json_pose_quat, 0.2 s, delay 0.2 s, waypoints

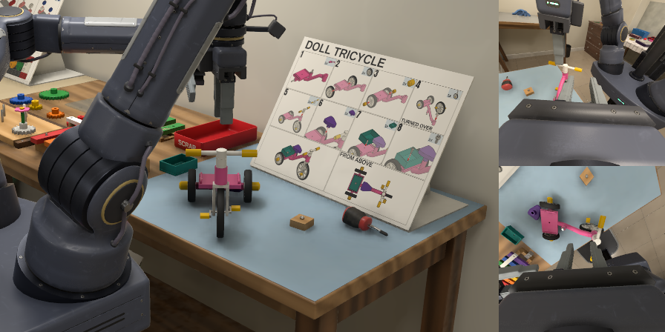R 417 -90 212, 0 0 -100, -52 -85 1, 32. L 427 30 220, -58 -78 -26, -81 58 8, 30. Base. Camera -520 -1000 618, 69 63 -36, 68 -73 3
{"right": {"position": [0.417, -0.090, 0.212], "rotation": [0.002, 0.962, -0.272, -0.002], "gripper": 0.032}, "left": {"position": [0.427, 0.030, 0.220], "rotation": [0.555, 0.385, -0.694, 0.252], "gripper": 0.030}, "base": [0.000, 0.000, 0.000]}

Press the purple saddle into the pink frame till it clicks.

{"right": {"position": [0.451, -0.061, 0.178], "rotation": [0.003, 0.990, -0.140, -0.002]}, "left": {"position": [0.406, 0.064, 0.254], "rotation": [0.553, 0.386, -0.694, 0.252]}, "base": [0.000, 0.000, -0.001]}
